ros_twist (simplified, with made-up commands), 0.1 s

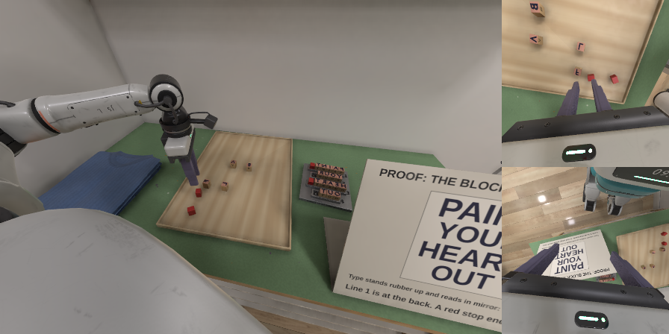R 343 -146 378, 0 0 -100, 0 100 0, 128. L 352 403 77, 2 1 -100, -76 -65 -2, 31. Base. Head 34 43. Camera 139 46 464, 61 41 -68, 56 -83 0

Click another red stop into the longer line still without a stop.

right_twist: {linear: {x: 0.000, y: 0.000, z: 0.000}, angular: {x: 0.00, y: 0.00, z: 0.00}}
right_gripper: {position: 0.128}
left_twist: {linear: {x: -0.038, y: -0.028, z: -0.036}, angular: {x: 0.00, y: 0.00, z: -0.07}}
left_gripper: {position: 0.031}
cmd_vel: {linear: {x: 0.000, y: 0.000}, angular: {z: 0.00}}
head: {pan: 0.00, tilt: 0.00}
